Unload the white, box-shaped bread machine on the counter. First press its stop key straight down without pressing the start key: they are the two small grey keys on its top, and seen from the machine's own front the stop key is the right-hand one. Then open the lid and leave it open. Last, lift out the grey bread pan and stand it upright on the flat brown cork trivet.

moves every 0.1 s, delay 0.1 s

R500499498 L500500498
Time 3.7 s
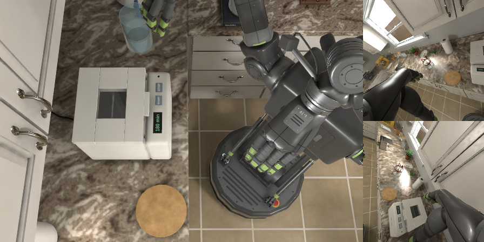C571 R493651361500600500429500429096t515488623i521606624m504606625r487607622l472604602e530669411 L540670299500600500571500571096t515512623i521394624m504394625r487393622l472396602e609667276

R499502496499497500500t500506501i500494501m500494500r500494500l500496502
R497505493498492501500t500511501i500489501m500488500r500488500l500491504
R494509491497488501500t500511501i500488501m500488500r500488500
R492512490495484501500t500512500i500488500m500488500r500488500
R490514489494482502500t500512500i500489500m500488500r500488500l501495503
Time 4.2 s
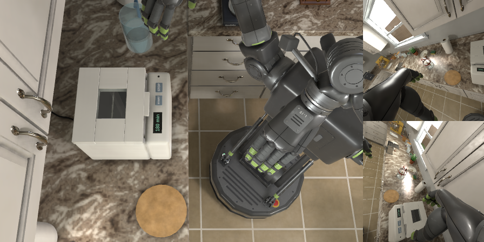C571 R491654358499600495442496419076t515501624i521592626m504593625r488593622l472596606e525672414 L540670299500600500571500571096t515512623i521394624m504394625r487393622l472396602e608667276

R490515488494482502500t500506500i500498500m500498500r500494500l501494503
R491516488494482502500t501521499i500490500m500494500r500495500l500490503
R492517489494482502500t500503500i500497500
R492518490494482502500t500513499i500492500m500494500l500496500
R491520490493482501500t499493500i500501500m500498500r500499500
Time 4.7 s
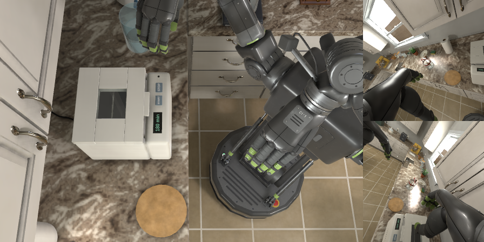C571 R487662354498599485468485406052t515516624i521582626m504584625r488584622l472585610e517680419 L540670299500600500570500571096t515512623i521394624m504394625r487393622l472396602e609667276

R491523491493482501500
R491525493493482502500
R491529495492482502500
R491533496491483501500
R492539499490484501500
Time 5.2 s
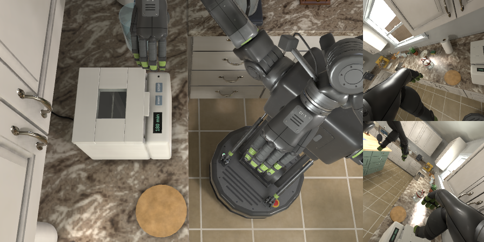C571 R482676350502596472500472404057t514511624i521582626m504583625r488584622l473585609e506694424 L540670299500600500571500571096t515512623i521394624m504394625r487393622l472396602e609667276

R493547503490486501500
R495553508489489500500
R497554512490494499500
R500554515490497498500
R501554517491499498500
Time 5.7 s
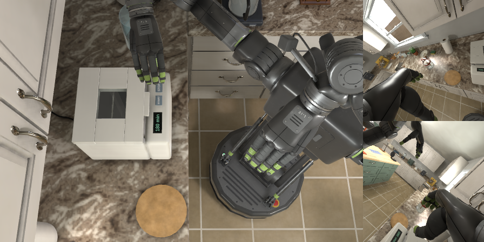C571 R479701353509589456517455412057t514511624i521582626m504583625r488584622l473585609e499723434 L540670299500600500571500571096t515512623i521394624m504394625r487393622l472396602e609667276

R501551515492499498500
R500546511494499499500
R499542508496500499500e511550499
R498540506497500499500e514541500
R497540505498500499500e514538498
